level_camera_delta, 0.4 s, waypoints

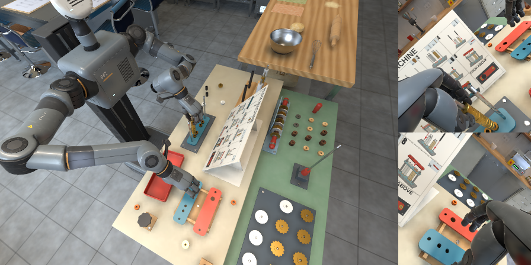R -90 725 212, -1 100 0, 89 0 -45, 70, tips 17 3 124, 28 90 125, 6 90 124, -16 90 121. L -65 686 502, 0 100 0, -84 0 55, 12, tips 17 -32 124, 25 -61 125, 6 -58 125, -13 -53 121. Base. Camera 857, -4 85 53, 100 5 0

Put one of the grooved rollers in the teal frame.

R500500500500500500499t500499499i500500500m500500500r500500500 L501503498500500499489t503482495i499513495m500504498r500499500
